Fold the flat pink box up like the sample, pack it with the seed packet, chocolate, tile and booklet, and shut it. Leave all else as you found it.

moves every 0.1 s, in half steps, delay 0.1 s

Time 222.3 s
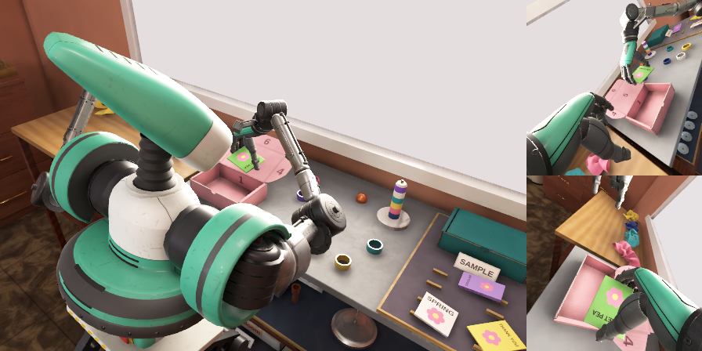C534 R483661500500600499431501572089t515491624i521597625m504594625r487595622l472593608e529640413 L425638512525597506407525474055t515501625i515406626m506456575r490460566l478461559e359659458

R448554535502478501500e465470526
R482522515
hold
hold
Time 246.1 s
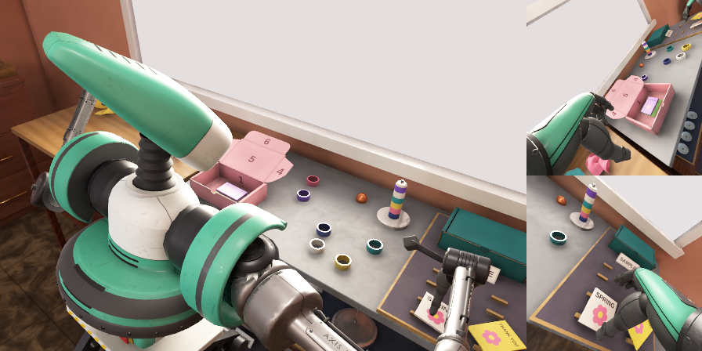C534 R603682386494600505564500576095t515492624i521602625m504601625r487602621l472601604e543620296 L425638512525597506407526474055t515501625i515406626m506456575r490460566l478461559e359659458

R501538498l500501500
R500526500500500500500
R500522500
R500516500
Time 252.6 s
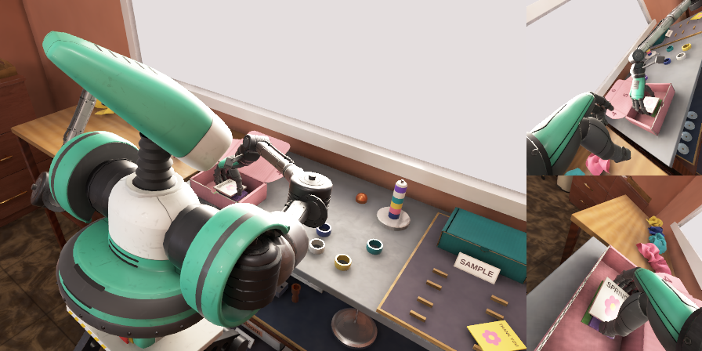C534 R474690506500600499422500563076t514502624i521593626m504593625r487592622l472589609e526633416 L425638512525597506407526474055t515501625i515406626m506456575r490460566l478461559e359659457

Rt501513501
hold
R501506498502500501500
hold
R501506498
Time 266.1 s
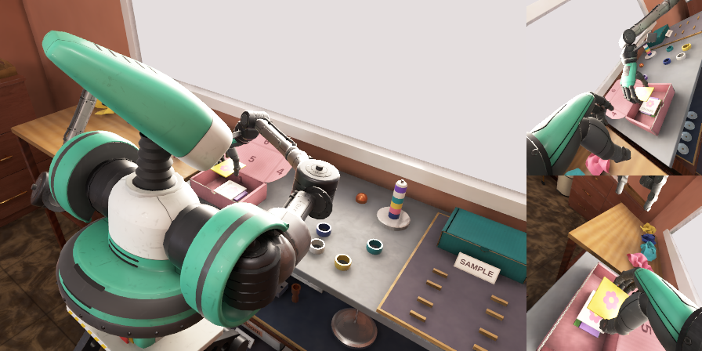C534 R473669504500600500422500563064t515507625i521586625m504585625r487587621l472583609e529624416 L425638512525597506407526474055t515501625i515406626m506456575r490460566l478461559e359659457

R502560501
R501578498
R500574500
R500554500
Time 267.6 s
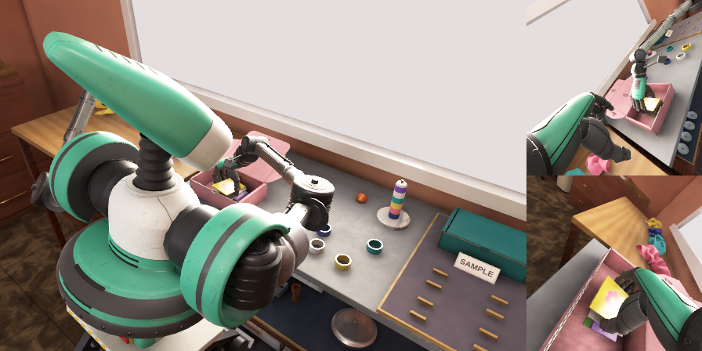C534 R473689505499600501422499563062t515508625i521585626m504584625r487587621l472583609e527634415 L425638512525597506407526474055t515501625i515406626m506456575r490460566l478461559e359659458

R500500500
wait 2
Rt500511499i499496500r501497501l500499500
Rt500508499i499497500m500499500r501498501
Rt500502500i500499500r500499500l500501500
Rt500499500i501501500m500501500r500500499
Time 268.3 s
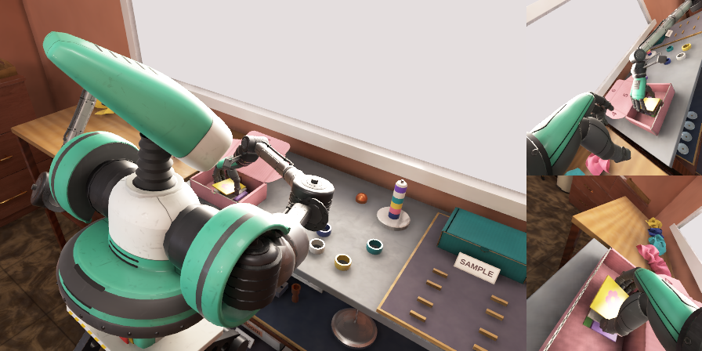C534 R473689505499600501422499563062t515507624i520585625m504584625r488587622l472583609e527634415 L425638512525597506407526474055t515501625i515406626m506456575r490460566l478461559e359659458

Rt500498501i501502500m500502500r500501499l500502500
Rt500498500i500502500m500503500r500503500l500503500
Rt500498500i500503500m500504500r500503500l500503500
Rt500494500i500507500m500509500r500506500l501505500
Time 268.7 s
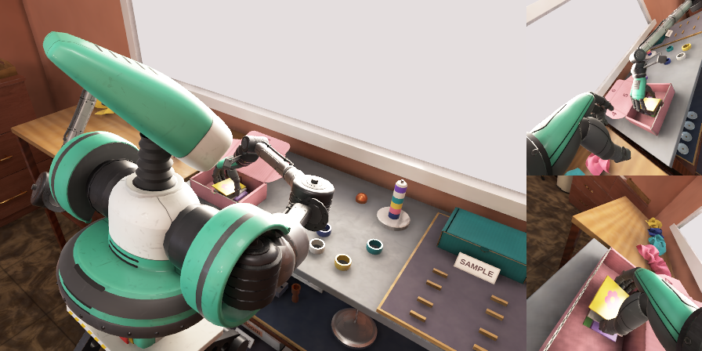C534 R473689505499600501422499563067t515505625i521587625m504586625r487590621l472586609e527634415 L425638512525597506407526474055t515501625i515406626m506456575r490460566l478461559e359659458

Rt500493500i500507500m500510501r500505500l501508498
Rm500506501l501506498
Rt500499500l500505498
Rm500499500
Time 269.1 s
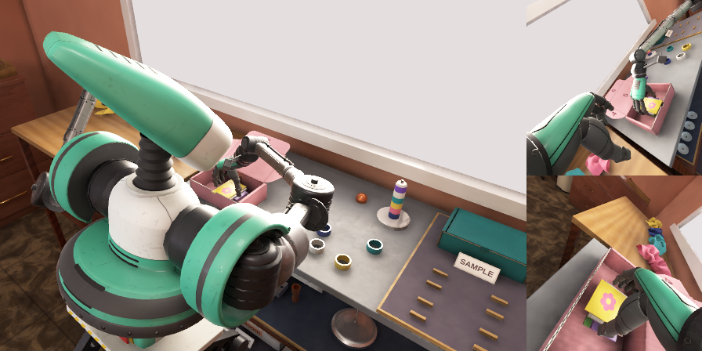C534 R473689505499600500422499563082t515498625i521594626m504595626r487595621l474592608e527634415 L425638512525597506407526474055t515501625i515406626m506456575r490460566l478461559e359659458

R501500498
R504502497498500499500
R503500499
R500486500
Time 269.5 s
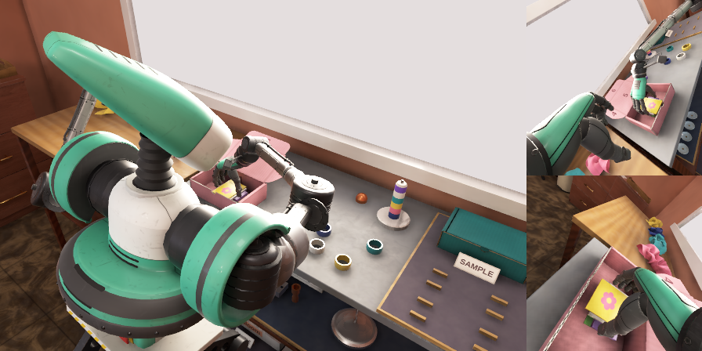C534 R474690505500600500422500563080t515499625i521594626m504594625r487595621l473596607e527634415 L425638512525597506407526474055t515501625i515406626m506456575r490460566l478461559e359659458

R498442499
R501400498
R501376498e510438503
R507378495e512430500 L505500498502502501500t500498500i500503500
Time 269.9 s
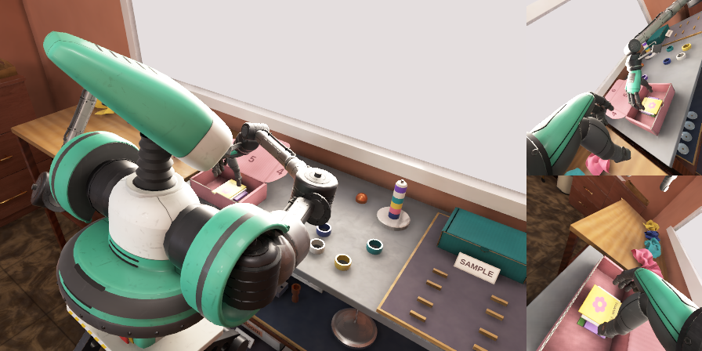C534 R474673504500600500422500563080t515499625i521594626m504594625r487595621l473596607e529626416 L425638512525597506407526474055t515501625i515406626m506456575r490460566l478461559e359659458

R532394484504502497500e535438483 L528504499504508500500t500492500i500508500
R565418470506504497500e563458462 L557506500506516501500t500489500i500511500
R594450459511504497500e581480442 L583508498510522503500t500490500i500511500
R610476451511504497500e587496427 L598510497512524502500t500490500i500511500
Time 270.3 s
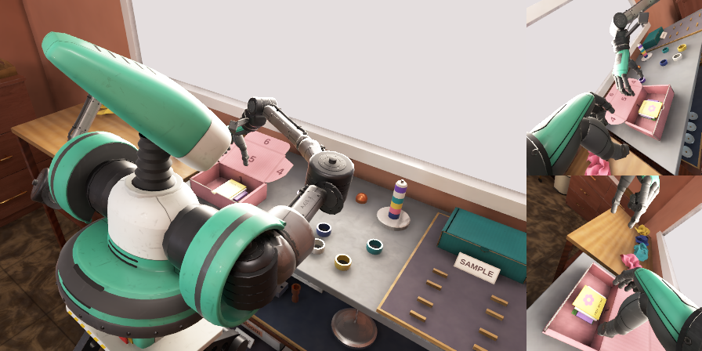C534 R485655499502600505423498564080t515499625i521594626m504594625r487595621l473596607e540617409 L435640512524597508404525484040t515491625i515417626m506456575r490460566l478461559e359655461

R614488447511506497500e581502419 L603508496513526501500t500490500i500505500
R610494447511506497500e574506417 L602510497513528501500t500497500i500505500
R602492452511506497500 L595508498513526501500t501494499i501509499m500500499r500500499l501499500
R597494453509504496500 L591510498512524500500t500501500i500502500r499500500e510426544
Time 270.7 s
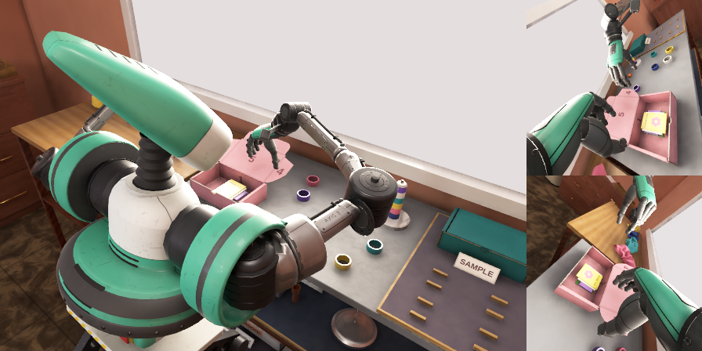C534 R508653489505599514426494567080t515499625i521594626m504594625r487595621l473596607e556617391 L455642511524596512403524505028t515484625i516425625m506456574r490460566l478461559e360643470

R590492458507504495500 L582508497510520499500t500497499i500504499r499500500e519438540
R580494462506504497500 L571508500509518500500t499500500i499497500r500500501e542490539
R575494464506504497500 L566506500509518500500t500499500r501500500e569538541
R586492461509504496500 L578508500510520499500
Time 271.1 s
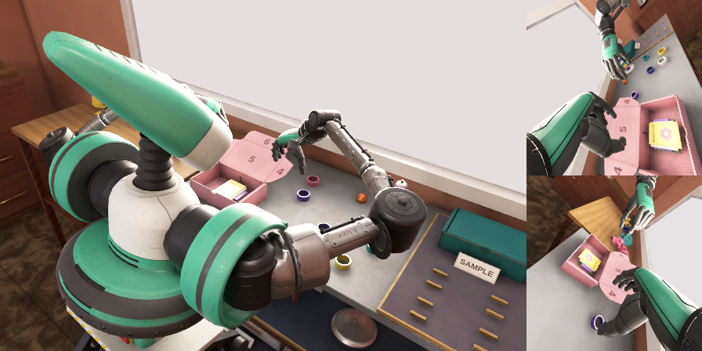C534 R525651481508598519428492569080t515499625i521594626m504594625r487595621l473596607e563619378 L470644511525596515404522520026t515482624i515426625m506456574r490460566l479461559e368639479

R601492455511506497500 L592510499512524500500
R611492450511506497500 L600510496512526502500
R613492446512506495500e515504419 L603510496514526503500
R613490446512506495500 L600512496515526502500
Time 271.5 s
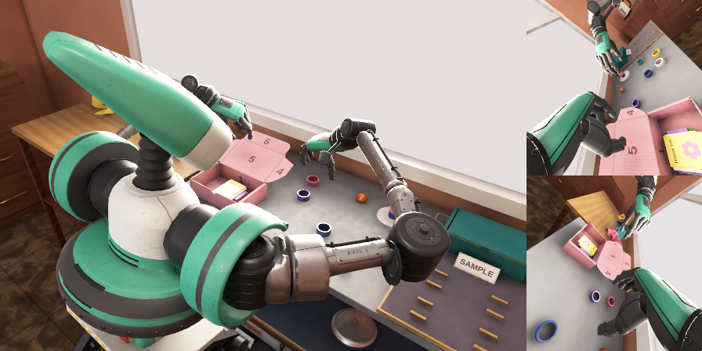C534 R547650471511596527430488571080t515499625i521594626m504594625r487595621l473596607e567621361 L490646511526595518409517539026t515482624i515425625m506456574r491460566l479460559e390645487

R609490448512506495500 L598512497513526501500
R578494463 L570508498509518500500
R537498484 L532502500504508500500
hold
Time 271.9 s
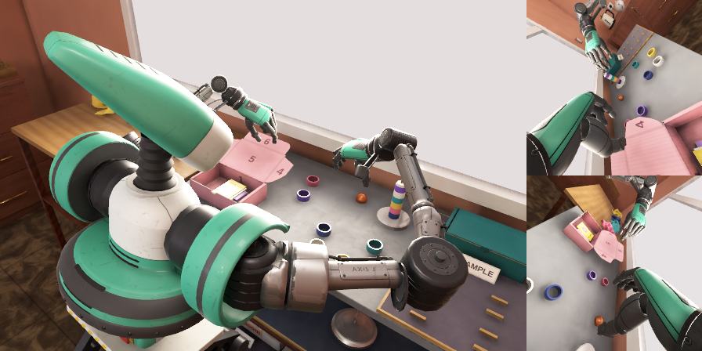C534 R564648464514594532432485572080t515499625i521594626m504594625r487595621l473596607e568622352 L505648510527594521415513552026t515482624i515425625m506456574r491460566l479460559e405646489

hold
R497498501
hold
R501500498
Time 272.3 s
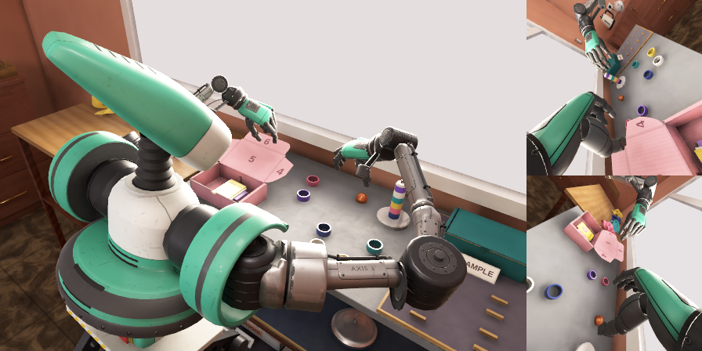C534 R563648464514594532432486572080t515499625i521594626m504594625r487595621l473596607e568622352 L505648511528594521415514552026t515482624i515425625m506456574r491460566l479460559e405646489

R501500498
hold
L500498500
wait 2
L500500500
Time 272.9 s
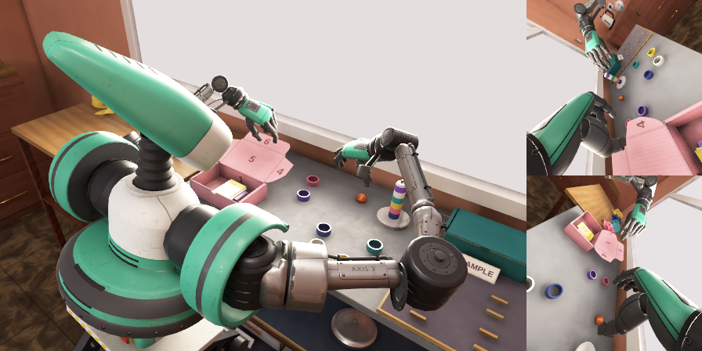C534 R564648464514594532432486572080t515499625i521594626m504594625r487595621l473596607e568622352 L505648511528594521415514551026t515482624i515425625m506456574r491460566l479460559e405646489

Rt500499500i499503500m500492499r500497500
Rt500495500i497507500m500472489r500481496l501488503
Rt500491499i495509499m501454468r501455479l505460498
Rt500491498i495508498m502460453r502451455l507444475
Rm502478462r502468452l505458452
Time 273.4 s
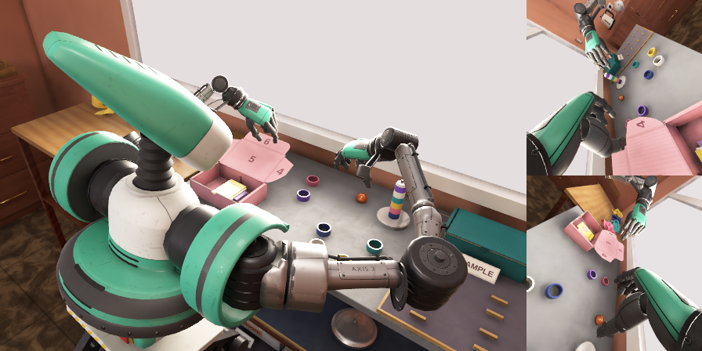C534 R563648464514594532432486572072t515492624i517603625m505556605r488561610l476568611e568622352 L505648511528594521415514551026t515482624i515425625m506456574r491460566l479460559e405646489

Rr501489467l501483458
Rm501499494r501499487l499501478
Rm500500498r501500496l500501494
hold
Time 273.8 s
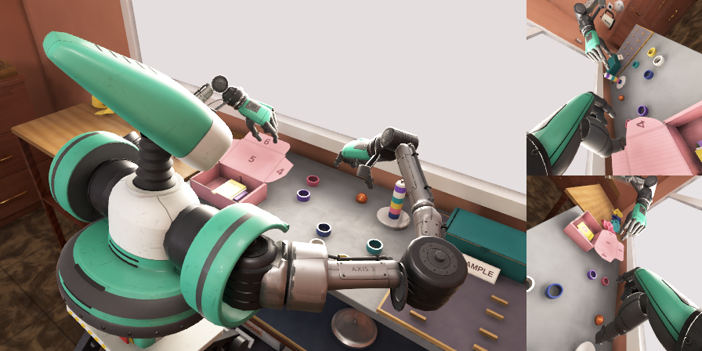C534 R563648464514594532432486572071t515488623i515605624m506543575r490540567l478539563e568622352 L505648511528594521415514551026t515482624i515425625m506456574r491460566l479460559e405646489

Rr500500499l501500498
hold
B500502500
Rl500500499 B499509500
B497519500
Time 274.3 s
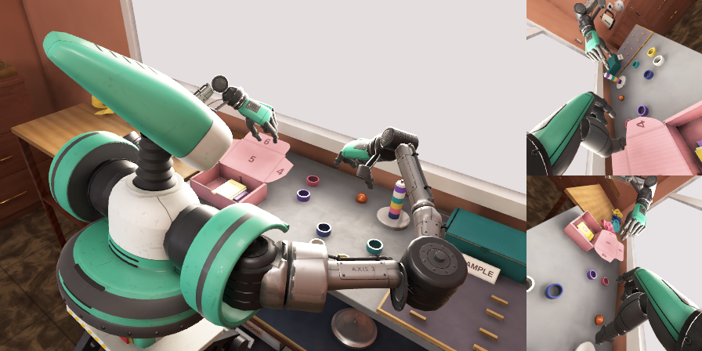C534 R563648464514594532432486572071t515488623i515605624m506544575r490540566l479539561e567622353 L505648511528594521415513551026t515482624i515425625m506456574r491460566l479460559e404646490

B495530501
R491496504501500498500 B493539501
B492547502
B492552501
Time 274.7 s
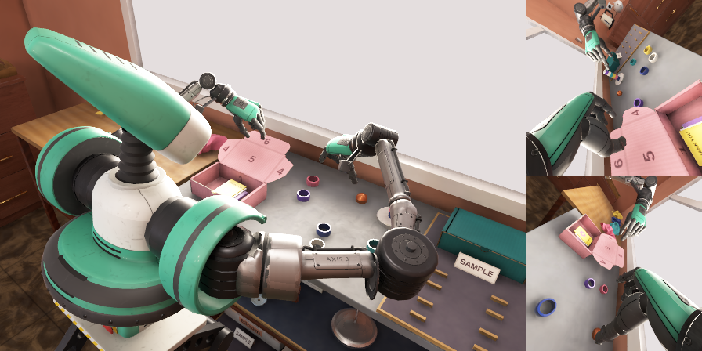C534 R549648472514594532432486572071t515488623i515605624m506544575r490540566l479539560e554622360 L490648519528594521415513551026t515482624i515425625m506456574r491460566l479460559e390646497

B492556501
B491557501
B491555502
B491551502
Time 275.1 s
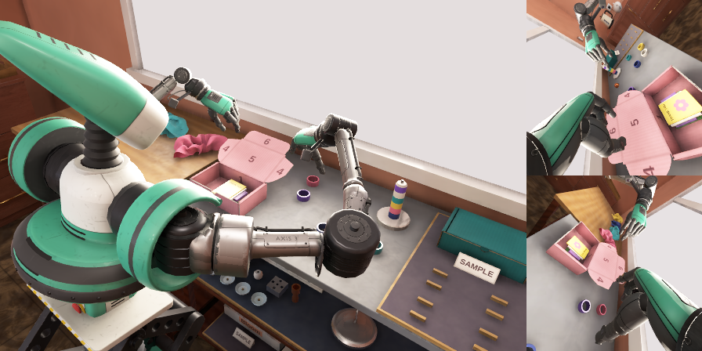C534 R528648485514594532431486571071t515488623i515605624m506544575r490540566l479539560e533622372 L469648532528594521415514551026t515482624i515425625m506456574r491460566l479460559e370646509

B492546501
B494539501
B496530501
B497520501
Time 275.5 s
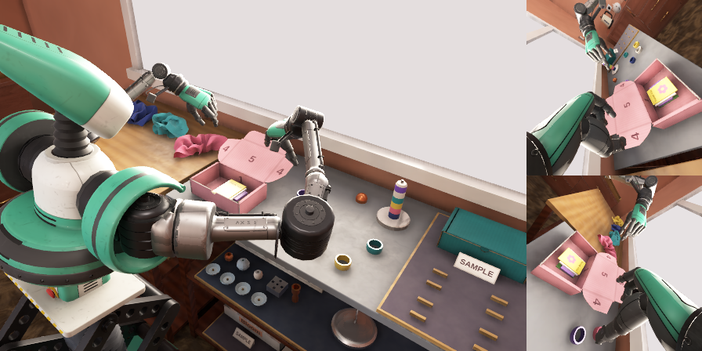C534 R513648494514594532431486571071t515488623i515605624m506544575r490540566l479539560e519622381 L454648540528594521415514551026t515482624i515425625m506456574r491460566l479460559e355646517

B498510500
hold
hold
hold
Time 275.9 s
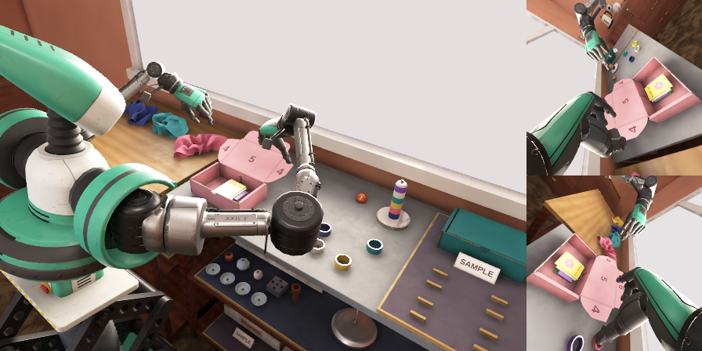C534 R511648494514594532431486571071t515488623i515605624m506544575r490540566l479539560e517622382 L452648541528594521415514551026t515482624i515425625m506456574r491460566l479460559e352646518

hold
hold
hold
hold
